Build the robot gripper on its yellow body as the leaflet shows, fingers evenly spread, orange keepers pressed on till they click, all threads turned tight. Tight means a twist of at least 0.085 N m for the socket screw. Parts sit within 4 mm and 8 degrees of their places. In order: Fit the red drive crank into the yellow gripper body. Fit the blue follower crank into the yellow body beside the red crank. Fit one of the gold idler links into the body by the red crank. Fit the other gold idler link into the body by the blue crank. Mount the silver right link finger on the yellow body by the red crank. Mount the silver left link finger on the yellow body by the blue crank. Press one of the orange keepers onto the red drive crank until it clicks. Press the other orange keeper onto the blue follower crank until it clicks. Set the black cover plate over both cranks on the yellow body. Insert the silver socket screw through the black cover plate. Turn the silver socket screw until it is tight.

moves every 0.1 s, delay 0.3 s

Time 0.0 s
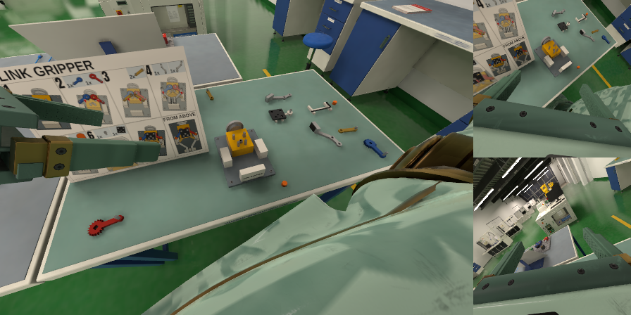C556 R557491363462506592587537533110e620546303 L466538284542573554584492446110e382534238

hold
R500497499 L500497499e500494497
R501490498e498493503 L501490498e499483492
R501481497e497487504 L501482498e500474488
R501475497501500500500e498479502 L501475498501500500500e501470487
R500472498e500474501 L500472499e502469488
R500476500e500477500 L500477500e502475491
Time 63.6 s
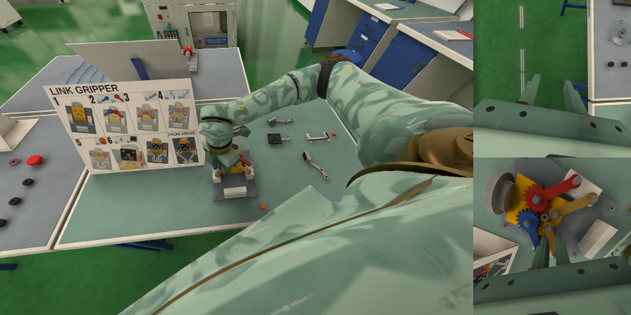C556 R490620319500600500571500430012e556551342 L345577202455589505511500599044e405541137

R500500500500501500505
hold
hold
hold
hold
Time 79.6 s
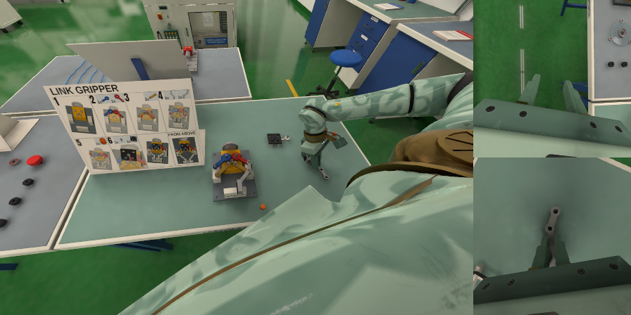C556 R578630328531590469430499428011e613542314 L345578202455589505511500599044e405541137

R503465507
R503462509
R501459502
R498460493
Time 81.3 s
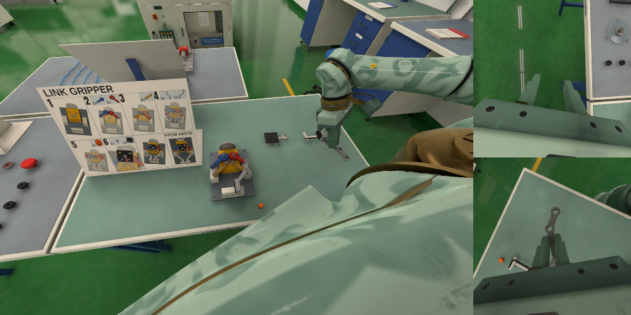C556 R578598328531590468430499428011e619536306 L345578201455589505511500599044e405541137

B479507431
B479507432
B480506439
B483505447
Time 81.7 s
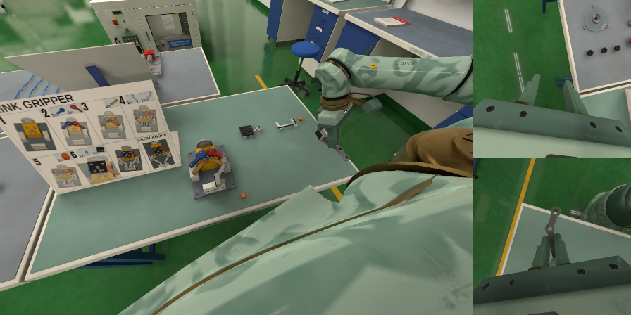C556 R578598328531590469430499429011e619536306 L345577202455589505511500599044e405541137

B487503460
B492502475
B497501489
hold
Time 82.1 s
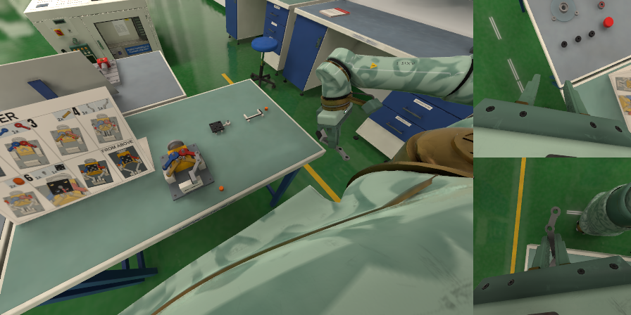C556 R578598328531590469430499429011e619536306 L345577202455589505511500599044e404541138

hold
hold
R498499500500499501500
R487500504499494503500
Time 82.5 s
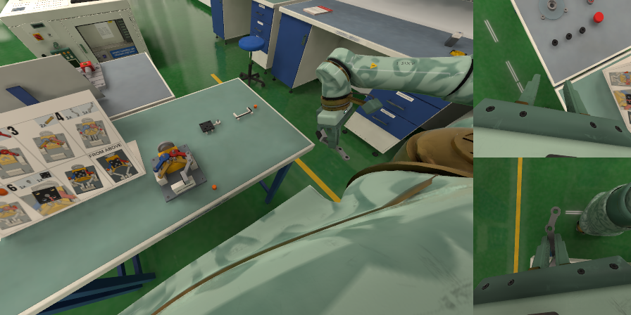C556 R578598328531590469430499428011e619536306 L345578202455589505511500599044e405541137

R474501510499488507500
R462501516500482511500
R454501520502476514500
R453501522504474514500
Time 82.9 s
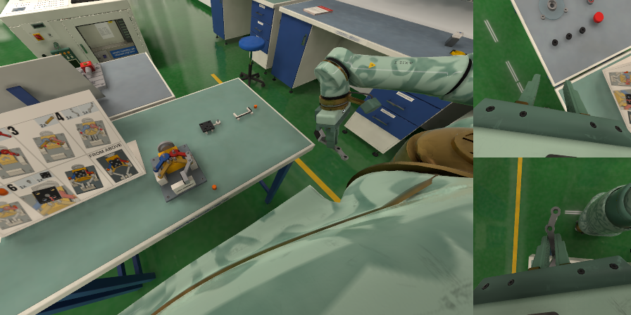C556 R575598329530590469433497426011e618536308 L345577202455589505511500599044e405541138

R455500522506475514500
R457500521508477513500
R458500519509477512500
R458500518510477511500
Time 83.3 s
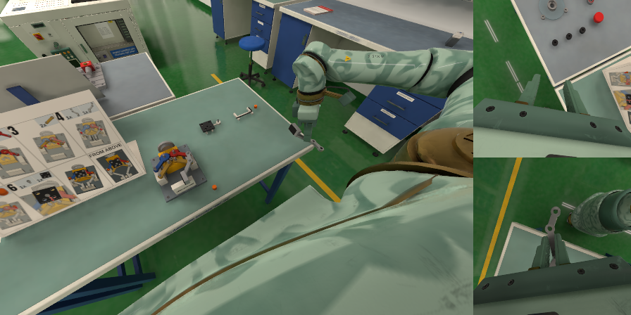C556 R557599337522595480462490408011e609539319 L345578202455589505511500599044e405541137

R457501517511477510500
R456501515512476509500e481503514
R455500512512476509500e481502513
R453499509512475508500e480503513
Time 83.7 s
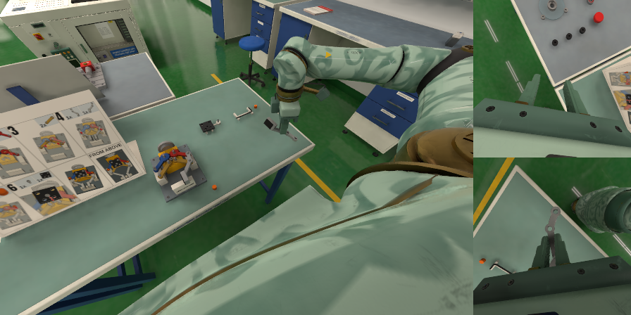C556 R538599346510600498498498400011e601541326 L345578202455589505511500599044e405541137

R452500506512474507500
R452500501512473505500
R453500495512473503500
R454500487511470502500
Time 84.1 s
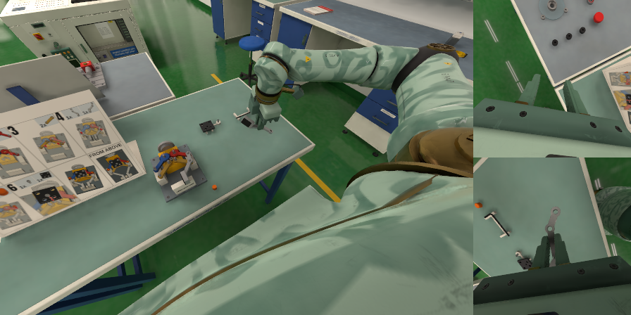C556 R518599352495599516533517407011e592543332 L345578202455589505511500599044e405541137

R456500481510468501500
R460500477508468499500
R463501473506468497500
R468500472505468496500e470495507
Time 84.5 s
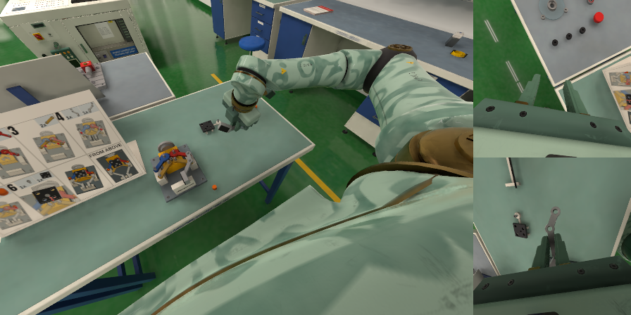C556 R498600350482594527567532433011e579545338 L345578202455589505511500599044e405541137

R473500470504467495500e472492506
R478500470503468495500
R480501470503468495500
R481500472503468496500
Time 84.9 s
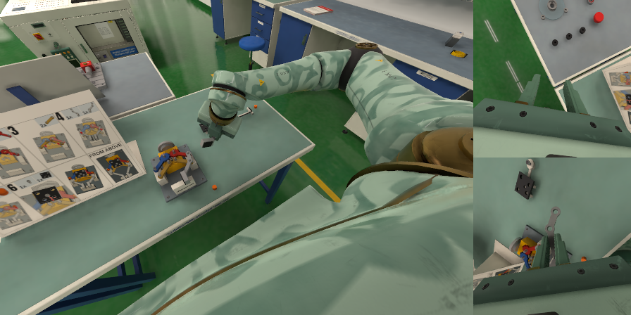C556 R481600339473593525591533476011e566545342 L345578202455589505511500599044e405541137

R482501472504467497500
R482500473506467499500
R481500475508467500500
R475502479510468501500
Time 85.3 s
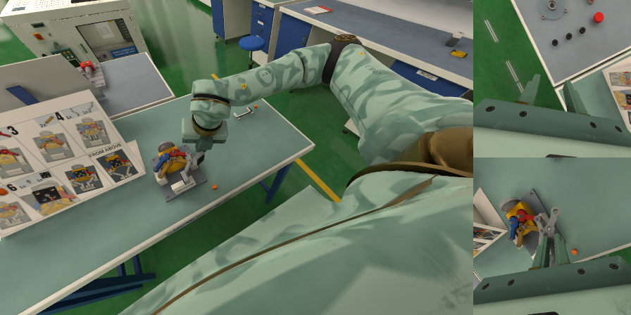C556 R470601324469594515592525531011e552542343 L345577202455589505511500599044e405541137

R467504483512469502500
R457507488514470503500
R452512492515472503500e457497490
R463516495511480502500e468503491
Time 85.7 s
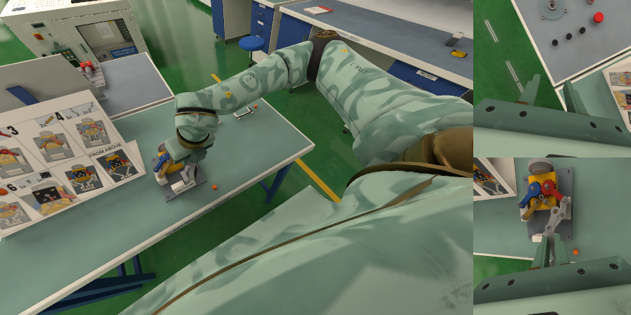C556 R462601315465593511569518570011e544541343 L345577202455589505511500599044e405541137

R479517497507488502500e483509494
R492511499504494502500
hold
hold
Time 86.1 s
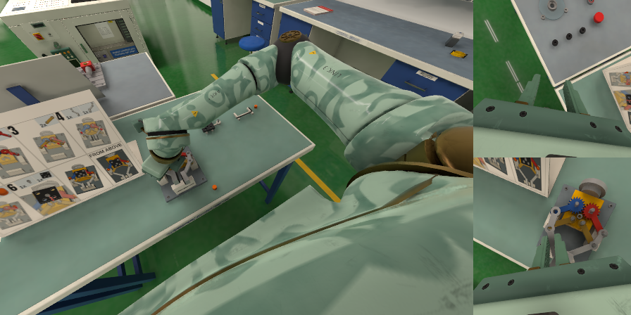C556 R443608311457589513534502594011e526542338 L345578202455589505511500599044e405541137

hold
R501501501
R502503502500500499500
R502503501
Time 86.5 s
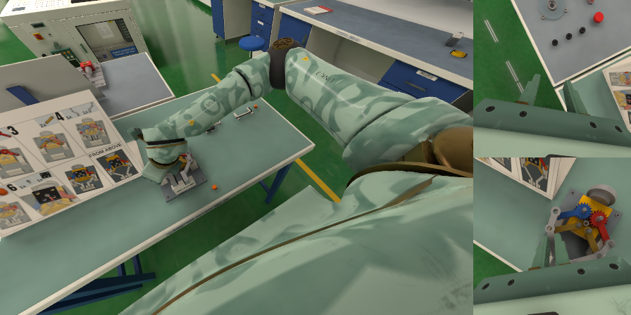C556 R441610311456588514530500595011e526543338 L345577202455589505511500599044e405541137

R501503500
hold
hold
hold
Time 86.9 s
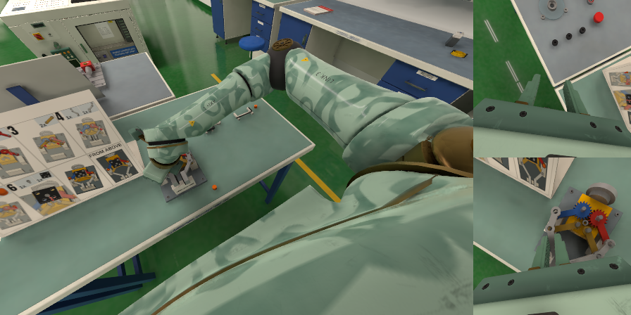C556 R442611312456589514530500595011e526543338 L345577202455589505511500599044e405541137

R500501500
R500503500
R500503500
R500502500
R501502500
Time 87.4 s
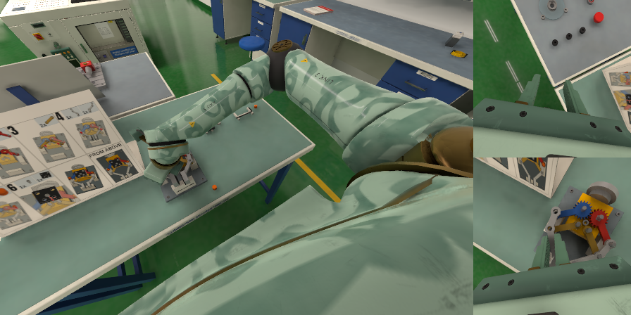C556 R442612312456589514530500595011e526544338 L345577202455589505511500599044e405541137

R501502500
R500502500
R500503500
R500504500
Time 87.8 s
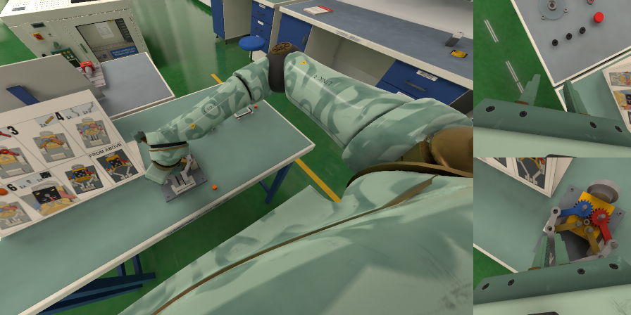C556 R442613312456589514531500595011e526545338 L345577202455589505511500599044e405541137

R501505499
R501505499
R500504499
R500502500
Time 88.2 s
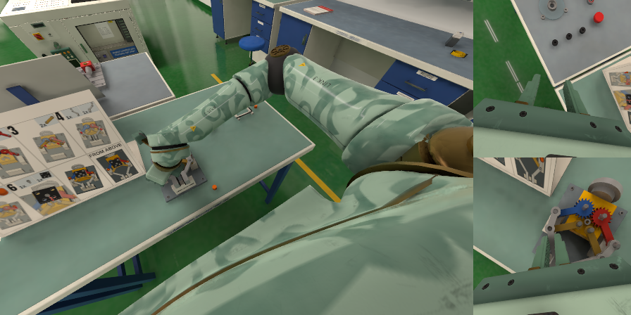C556 R442615312456589514531500595011e526546338 L345577202455589505511500599044e405541137

hold
hold
R501500500500500500510
R501500500500500500505
R500500500
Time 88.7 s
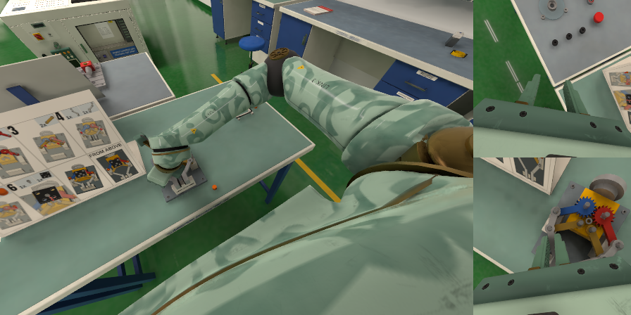C556 R442616312457589514530500595011e525547338 L345577202455589505511500599044e405541137

hold
hold
hold
R500495500
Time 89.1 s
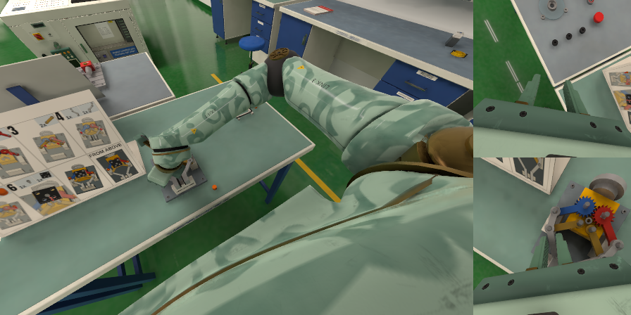C556 R442617312457589514531500595016e525547338 L345577202455589505511500599044e405541137

R500490500
R501483500
R503479499
R511479499500498499500
R522483498500494499500
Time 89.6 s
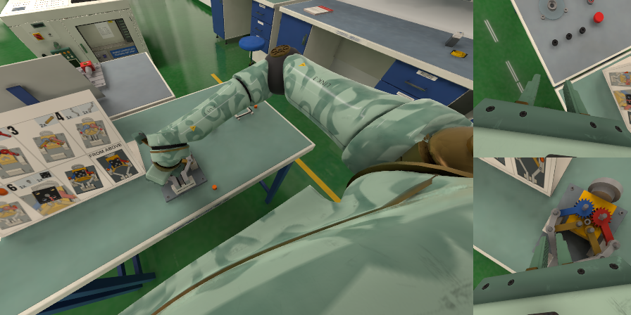C556 R442614312457589514530500595016e526546338 L345577202455589505511500599044e405541137

R537488497501489499500
R548495498502485498528
R547505502501481499500e548493507
R541516505499479500500
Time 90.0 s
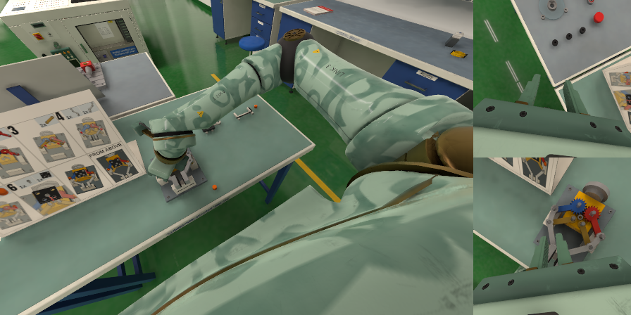C556 R449605311456589512524499597016e531540340 L345578202455589505511500599044e405541137

R541526498498482500500
R541532489497487500500
R532527487498492501500
R522520489499496500500
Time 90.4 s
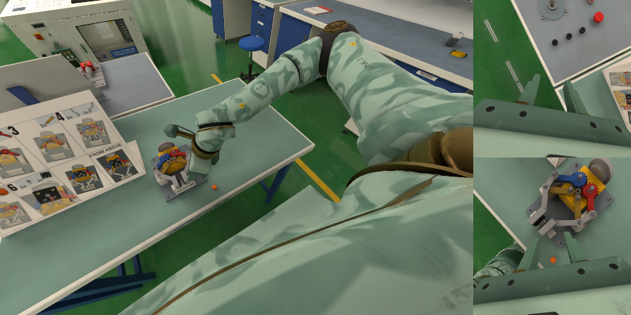C556 R468610312455589500496498600044e551538343 L345578202455589505511500599044e405541137

R510510494
R503503498
R500500500500500500500
hold
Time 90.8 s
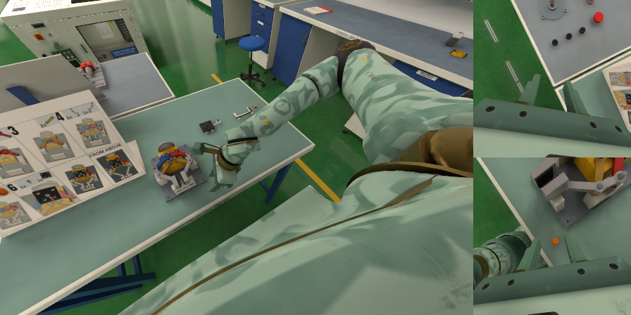C556 R480620307455589493486500599044e564545342 L345578202455589505511500599044e405541137

R500501500500500500484
R501509501
R501517503501499501500
R501518502
R501516501
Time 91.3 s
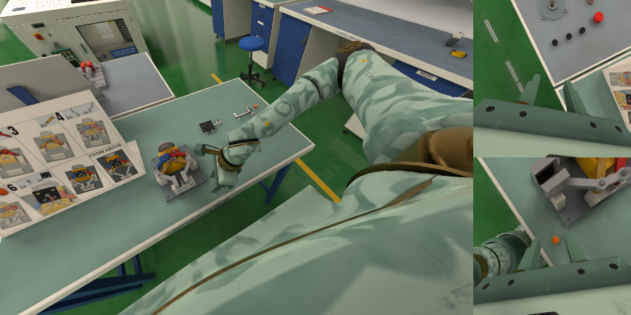C556 R480621307455589493486500599038e564545342 L345578202455589505511500599044e405541137

R500510500e497504500
R500505500
hold
hold
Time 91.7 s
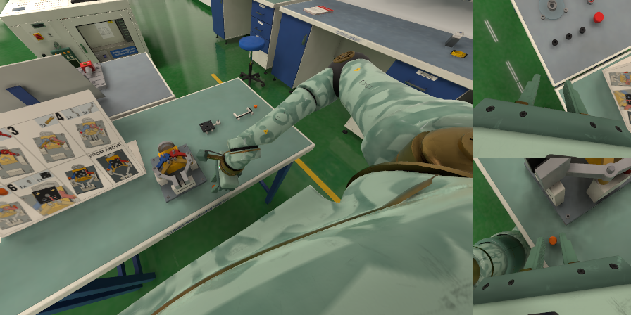C556 R481628308455589494485499599028e564550341 L345578202455589505511500599044e405541137

R500499500500500500472
hold
R500500500
hold
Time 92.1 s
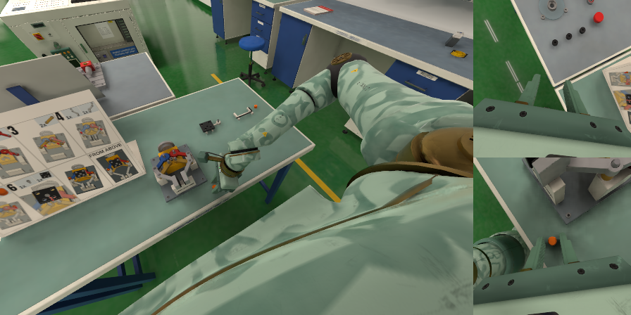C556 R481629308455589494485499599028e563550341 L345577202455589505511500599044e405541137

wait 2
R497494502
R492487505
R486478508
R481471512500501500500
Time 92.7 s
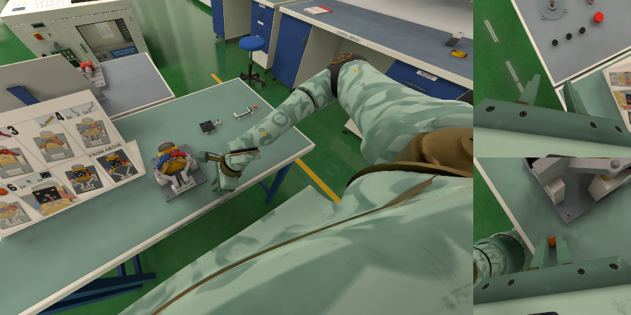C556 R481629308455589494485499599015e563550341 L345577202455589505511500599044e405541137

R477463517501502499500
R476457521502503499500e485468503
R482458525503504500500e493469501
R486465531503505500500e499476500
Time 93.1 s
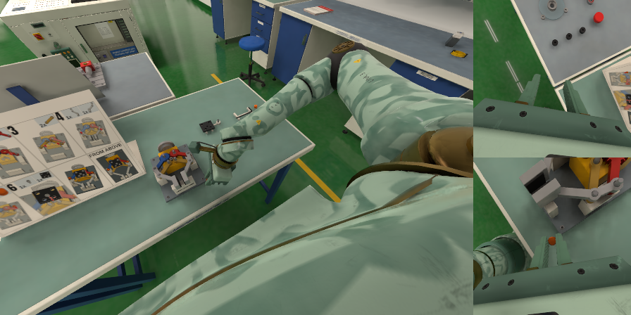C556 R475620311455589494486499599015e560544342 L345577202455589505511500599044e405541137

R479485536499504500500e490492500
R470504537497503501500e482506501
R475516528498502501500e481513500
R487519515
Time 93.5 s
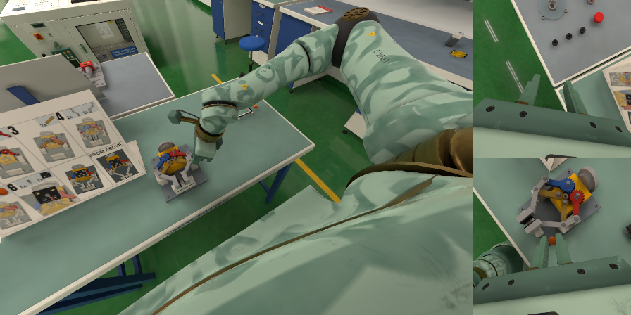C556 R467603322455589500491496600015e557532343 L345578202455589505511500599044e405541137

R496512505500501501500
R500505501
hold
hold
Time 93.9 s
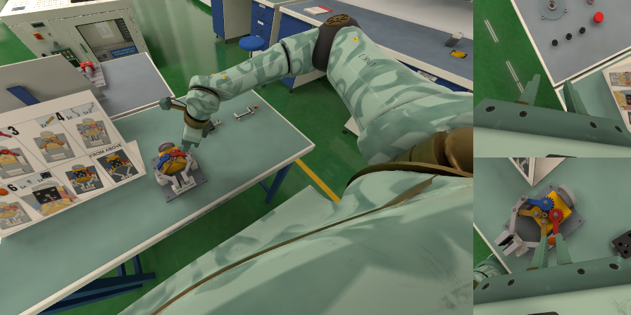C556 R457608334455589498494500600015e550536343 L345578202455589505511500599044e405541137

R500504500
R500507500499500500500
R500505500
hold
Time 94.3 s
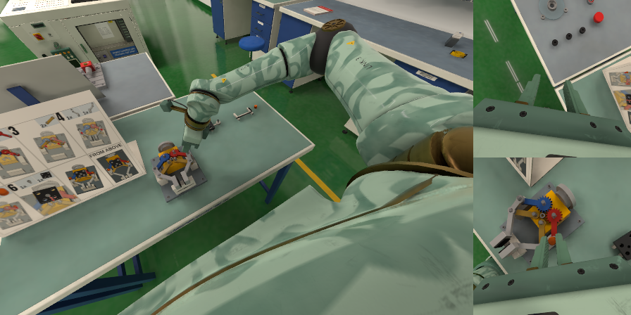C556 R456609335454589498495500600015e549537343 L345578202455589505511500599044e405541137

hold
R500501500
R500503500
R500504499
R500504499
